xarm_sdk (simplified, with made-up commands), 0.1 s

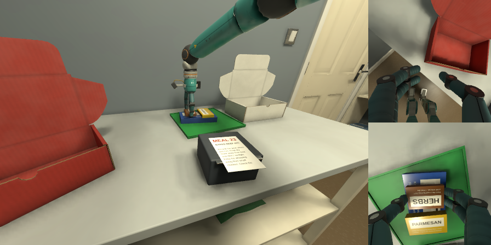R 545 -490 875, 0 -1 -100, 77 -63 1, 68, tips 0 -51 145, 12 35 146, -12 35 146. L 440 144 964, 40 -19 -90, 13 -96 26, 36, tips 0 27 145, 12 -26 146, -12 -26 146. Base. Head -46 25. Camera 172 -66 1070, 63 -65 -42, -72 -70 0
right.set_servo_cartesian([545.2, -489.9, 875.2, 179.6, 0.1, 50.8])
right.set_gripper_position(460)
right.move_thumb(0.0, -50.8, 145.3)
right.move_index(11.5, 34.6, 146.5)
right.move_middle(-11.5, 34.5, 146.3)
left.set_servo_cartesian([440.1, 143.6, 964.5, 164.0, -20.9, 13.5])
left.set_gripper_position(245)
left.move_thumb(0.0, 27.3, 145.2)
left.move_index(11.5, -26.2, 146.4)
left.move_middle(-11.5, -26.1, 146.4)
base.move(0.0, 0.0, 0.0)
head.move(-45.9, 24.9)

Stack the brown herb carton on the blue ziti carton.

right.set_servo_cartesian([545.2, -490.0, 870.2, 179.6, 0.2, 50.9])
right.set_gripper_position(360)
right.move_thumb(0.0, -40.0, 145.4)
right.move_index(11.5, 26.3, 145.4)
right.move_middle(-11.5, 26.1, 145.3)
left.set_servo_cartesian([440.0, 143.7, 964.6, 164.0, -20.9, 13.6])
left.set_gripper_position(247)
left.move_thumb(0.0, 27.6, 145.6)
left.move_index(11.5, -26.6, 146.7)
left.move_middle(-11.5, -26.1, 146.9)
head.move(-45.8, 25.0)
